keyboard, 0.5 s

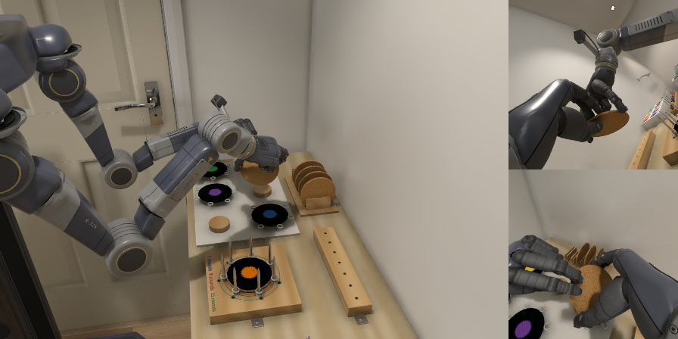R -4 518 919, -14 84 52, 94 -4 33, 92, tips 15 -6 124, 24 100 125, 6 103 125, -10 41 59, -22 41 53. L -28 505 943, 54 40 -74, -7 90 43, 9, tips 14 -35 125, 24 -59 125, 6 -59 125, -10 -43 56, -22 -42 51. Base. Camera 704, -1 50 86, 100 3 0

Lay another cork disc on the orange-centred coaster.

R> a1 f3 s16 k3 e2 x15 L> a17 r13 w26 z14 thumb 1 5 -1 index 0 -4 0 middle 0 -5 0 ring 0 3 7 little 0 2 7
